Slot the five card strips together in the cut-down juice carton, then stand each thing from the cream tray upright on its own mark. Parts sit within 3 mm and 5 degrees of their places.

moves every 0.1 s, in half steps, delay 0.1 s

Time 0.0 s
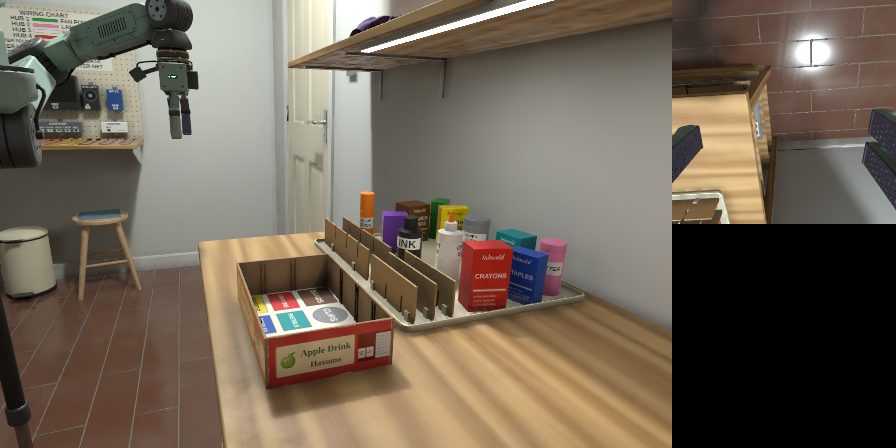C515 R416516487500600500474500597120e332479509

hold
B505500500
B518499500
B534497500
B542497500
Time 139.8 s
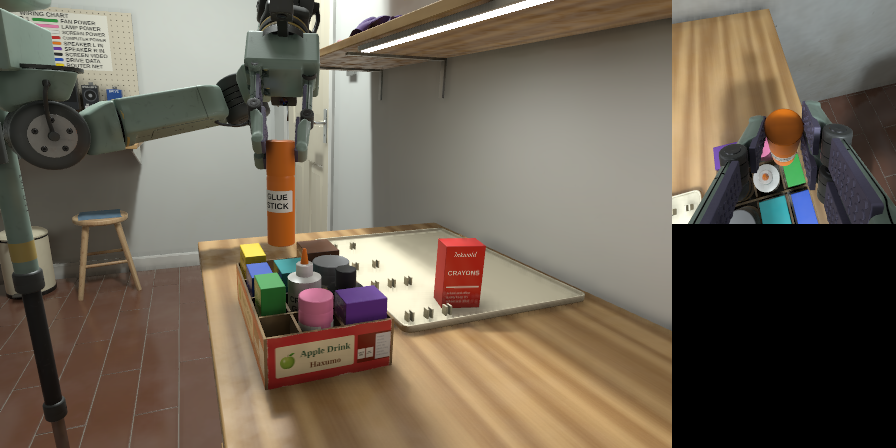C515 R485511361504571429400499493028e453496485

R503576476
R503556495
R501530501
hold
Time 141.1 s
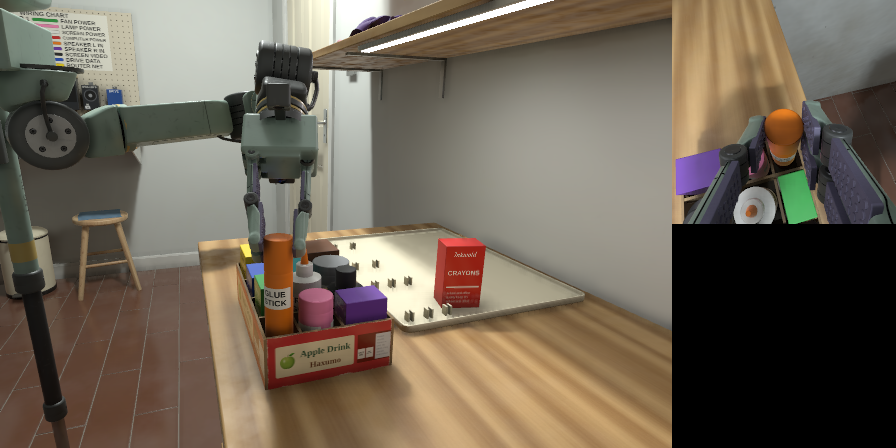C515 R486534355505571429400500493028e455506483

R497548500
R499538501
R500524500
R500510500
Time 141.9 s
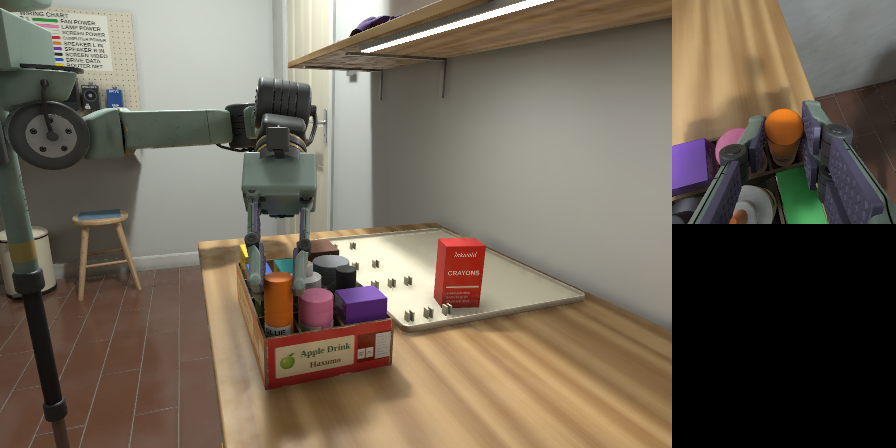C515 R485543355505570429400500493028e455510484

R501504501500500500510
R501504501500500500507
hold
hold
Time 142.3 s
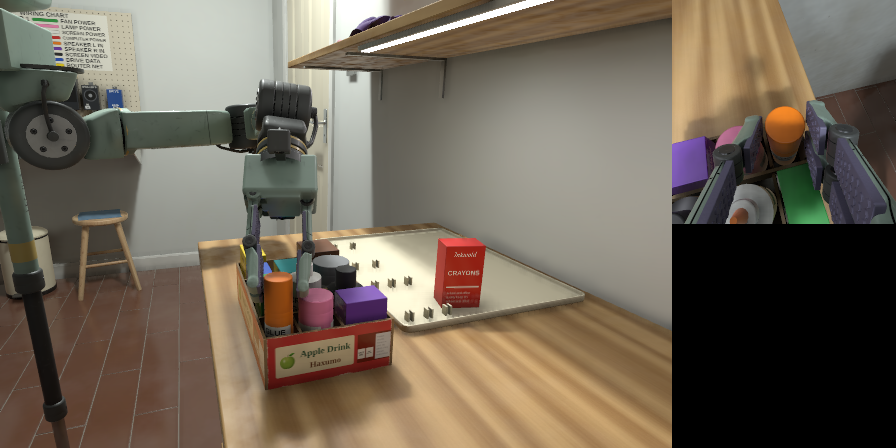C515 R486543355505570429400500493035e455510484

R499494499
R500476500
R501454501
R508442506500500500503
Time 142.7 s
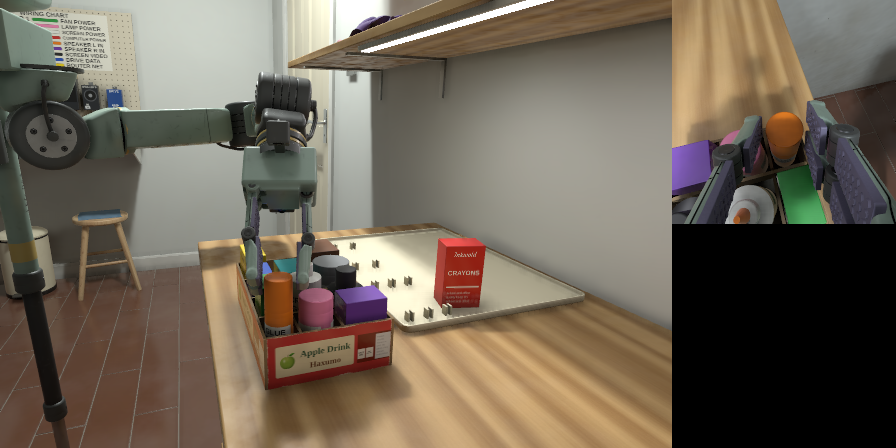C515 R486538355505570429400500493035e455507484

R520442514500500500507
R546460531
R569486548501500501508
R583502557
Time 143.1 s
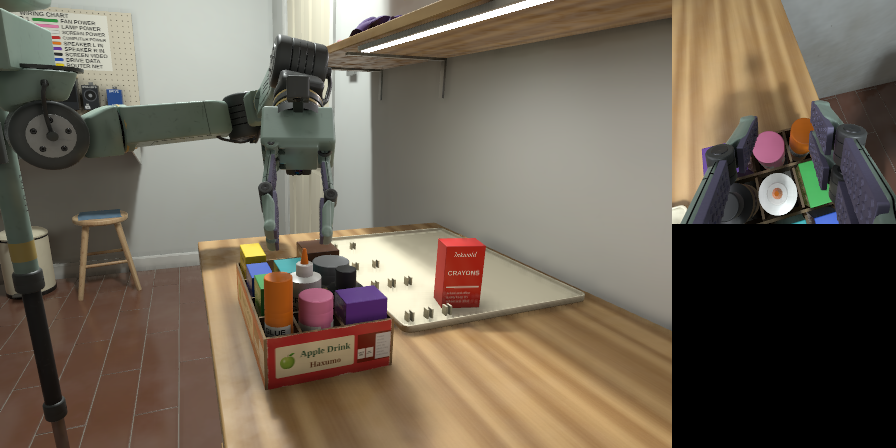C515 R494530361505571429400500493046e454506485

R587506562500498500508
R587508562
R587508562500500500508
R586510560500500500500
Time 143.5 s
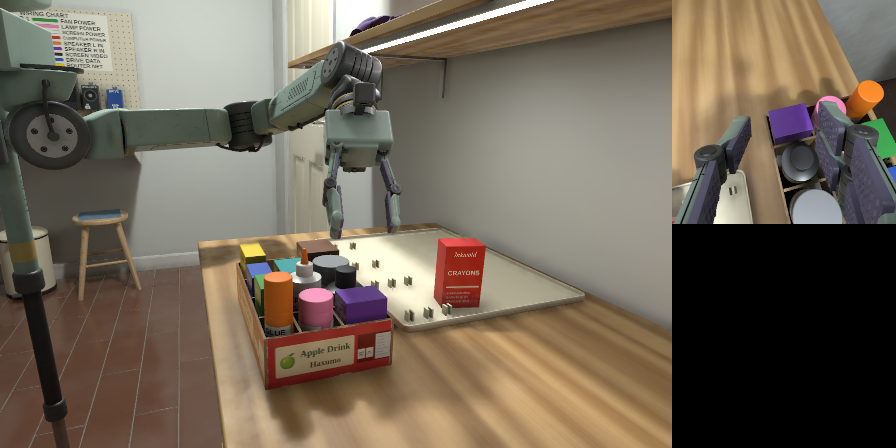C515 R513531375505571429400500493057e454511485

R586510560501498499508
R584508559
R586508560501498499508
R584508559
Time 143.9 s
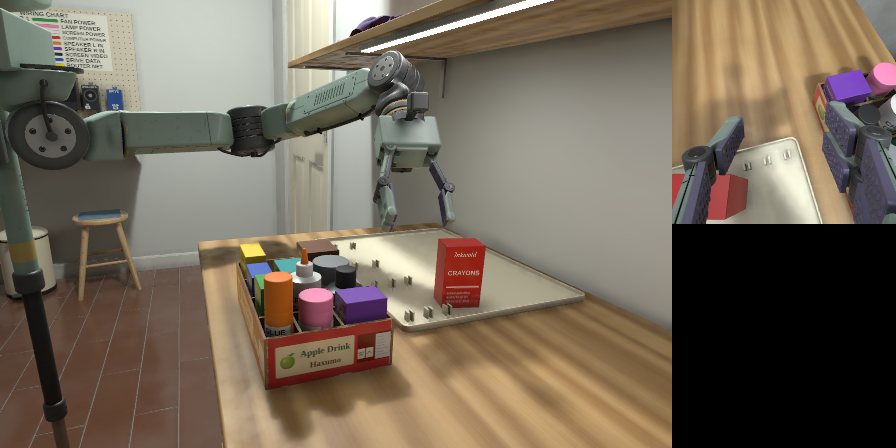C515 R532533388505571430400500492068e457512482

R583510557500498500505
R564514545
R541518528
R521512511
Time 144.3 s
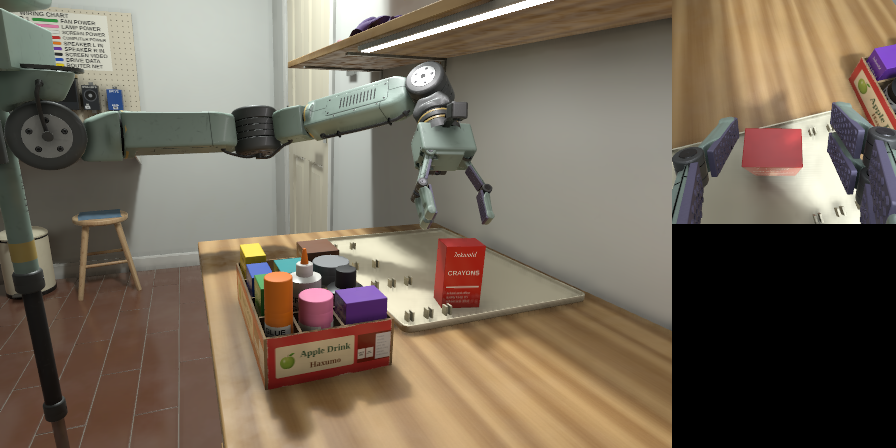C515 R545536398505570429400499492073e461513475

hold
hold
R500500500501500499500
hold
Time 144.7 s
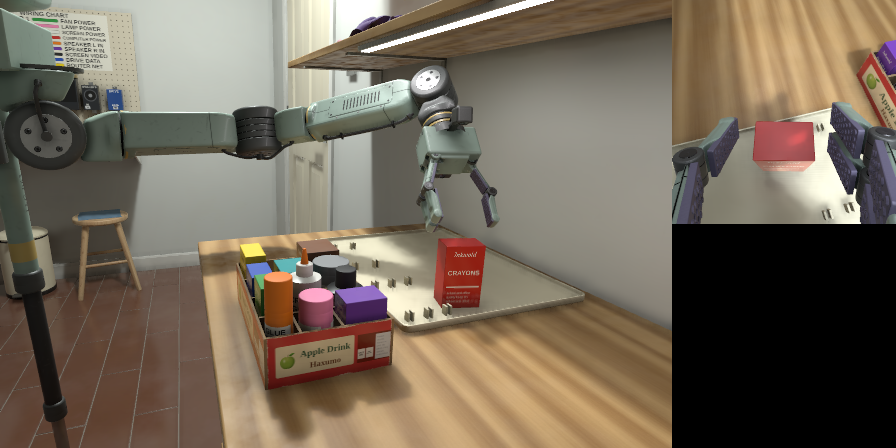C515 R546536398506571430400500492073e461513474

R500502500
R500518500
R500534500
R501538499
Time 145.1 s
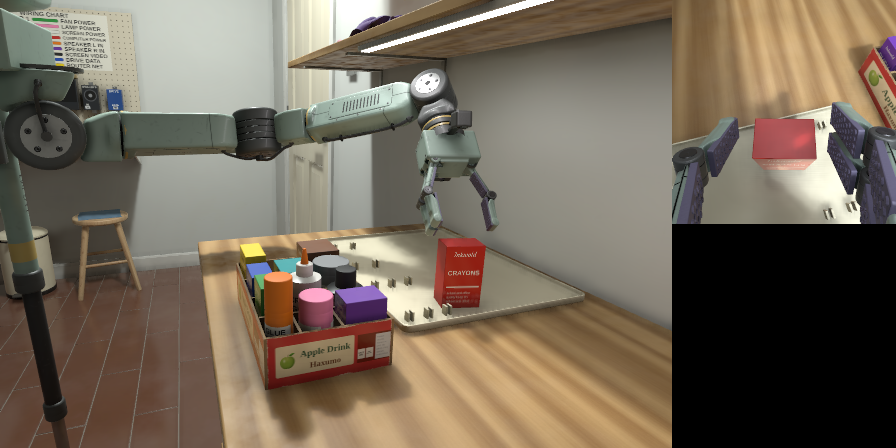C515 R546540399506571430400500492073e461514475

R500530500500500500473
R499518499
R500508500
hold
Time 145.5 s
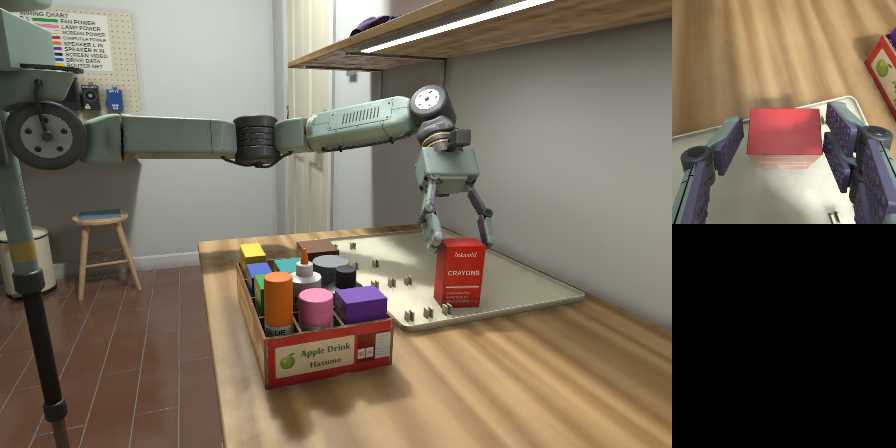C515 R546544398506571430400500492058e460517475

hold
hold
R492486499502500493500
R483472499502500487500
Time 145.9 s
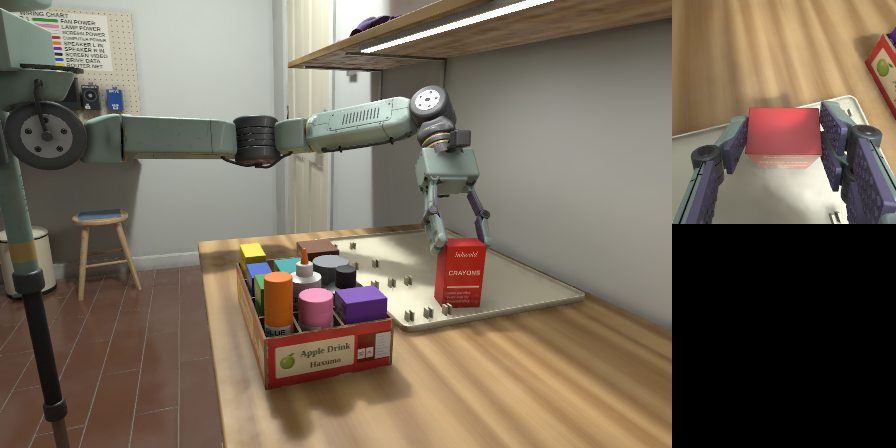C515 R546544398507571430400502492056e460517476

R469460498505500485500
R456458499505500485500
R446460500504500483500
R442458501504502483500
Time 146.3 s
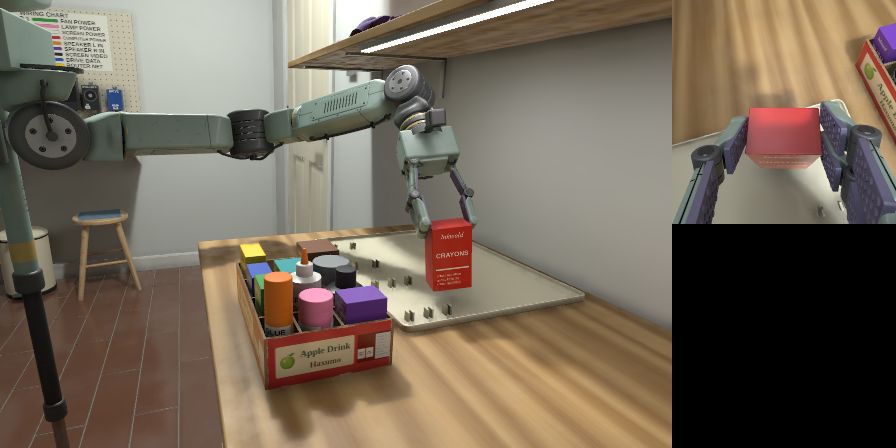C515 R537535398516572433401515492056e453513487

R439456501504504483500
R438456499504506486500
R426454498504514489500
R418452495505522493500
